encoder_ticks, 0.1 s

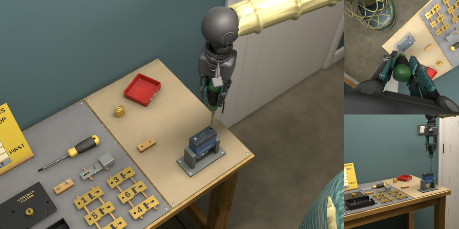R joints 120 12 85 107 -61 -84 -49, 530 188 298, 0 0 -100, 62 78 0, 31. Torso joints 611. Camera -180 530 1262, 57 -18 -80, -31 -95 0
3410,2181,3020,3268,1348,1096,1492,31,611

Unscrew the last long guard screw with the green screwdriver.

3455,2176,2977,3269,1380,1134,1784,17,611
